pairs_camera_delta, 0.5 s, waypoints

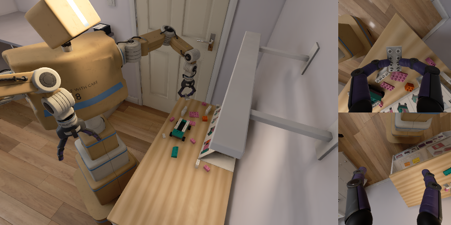R -345 136 723, -5 72 70, 77 -41 48, 126, tips 0 -74 146, 0 74 147. L 119 -110 1288, -4 72 70, 94 -21 27, 17, tips 0 17 130, 0 -17 130. Base. Camera 1660, 5 -72 -70

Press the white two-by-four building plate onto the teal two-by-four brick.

R: position x=+0 y=+0 z=+0 rotation rx=+0.0 ry=+0.1 rz=-0.1 | L: position x=-21 y=+61 z=-83 rotation rx=+0.6 ry=-11.0 rz=-10.0 grip=-15 thumb thumb_x=+0 thumb_y=-3 thumb_z=-1 index index_x=+0 index_y=+5 index_z=-2 | base forward=+0 left=+0 turn_left=+0.0
